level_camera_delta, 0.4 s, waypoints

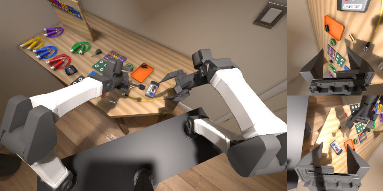R 89 461 286, -63 76 18, -33 -47 82, 75. L -72 540 423, 14 68 72, -19 73 -65, 75. Camera 689, 0 87 49, 100 0 0

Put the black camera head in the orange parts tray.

done
